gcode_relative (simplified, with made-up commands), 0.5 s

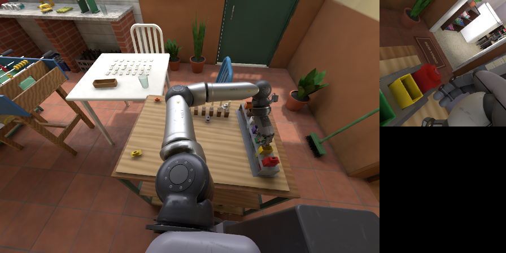R -208 -420 925, -3 2 -100, -32 95 2, 26, tips 13 20 104, 20 58 105, 5 59 106, -8 34 55. Base. Head -85 52. Camera 55 -78 1418, 5 -61 -79, -100 -9 0

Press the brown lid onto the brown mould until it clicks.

G91 G1 X52.7 Y-61.6 Z-11.2 A-0.5 B-0.2 C19.4 S26.2
